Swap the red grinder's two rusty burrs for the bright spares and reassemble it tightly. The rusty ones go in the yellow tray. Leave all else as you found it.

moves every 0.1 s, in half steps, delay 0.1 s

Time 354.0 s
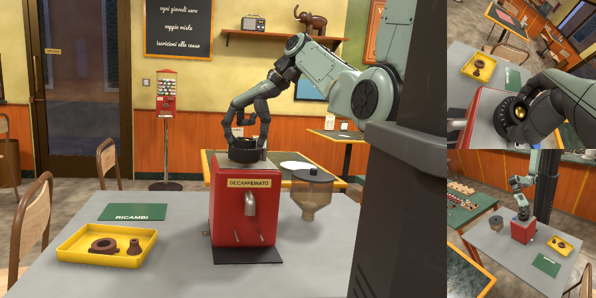C512 R521536449500600501402500520059t519517649i531596650m508595650r487548580e566502369

R501500502497422499500t500510500i500490500m500490500
R500498500498458501500t500511500i500499500m500500499
R501498497500488500500t500506499i500496499m500497499r500500499
Rt500515497i499492498m500493497r500500497
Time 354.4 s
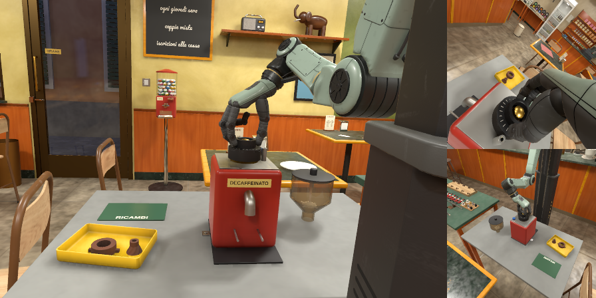C512 R521536450499600500403499476051t520521650i531591651m508591651r487548580e564499379

Rt502522494i499486497m500487496r500500496
R500500500497516499500t502522495
R500500500499552498500t503523495i498486498m500487497r500500497
R501498497500582500500i498487498r500500497
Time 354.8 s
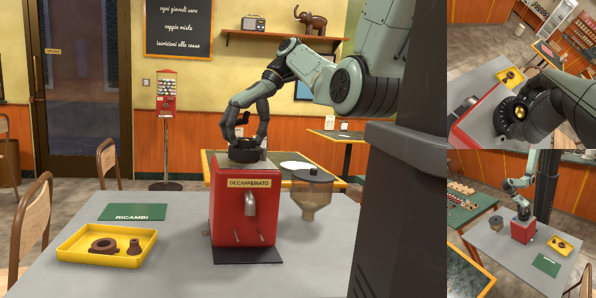C512 R521536450500600500401500486049t519522648i532590650m508590649r487548576e565500375

R501498497500588500500t502524495r500500497
R501498497502586499500r500501497
R502498499502578499500r500501497
R502498499502572499500
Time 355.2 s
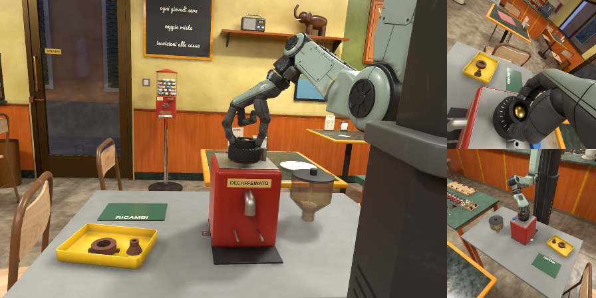C512 R521536449500600500412500548049t519522648i531590650m508591650r487549572e567504357

R502498499502568499500r500501497
R502498499502566499500
R500498500500564500500
R500498500500562500500t503524495r500502499
